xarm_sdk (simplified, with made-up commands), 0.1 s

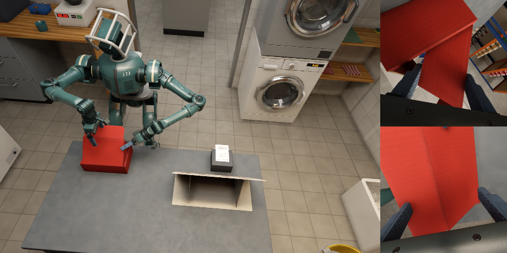R 499 -16 222, -1 1 -100, 100 2 -1, 110. L 498 108 127, 42 -82 -40, 70 2 71, 68. Base. Camera 1214 465 1194, -64 -1 -76, -6 100 4
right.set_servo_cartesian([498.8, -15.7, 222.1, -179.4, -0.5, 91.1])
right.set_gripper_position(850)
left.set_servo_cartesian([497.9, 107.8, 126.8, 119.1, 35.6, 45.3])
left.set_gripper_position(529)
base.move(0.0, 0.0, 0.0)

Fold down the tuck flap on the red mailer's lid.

right.set_servo_cartesian([494.3, -15.9, 198.6, -179.6, -0.4, 91.1])
left.set_servo_cartesian([498.1, 107.8, 127.1, 120.5, 36.1, 46.1])
left.set_gripper_position(469)
base.move(0.1, -0.1, 0.0)
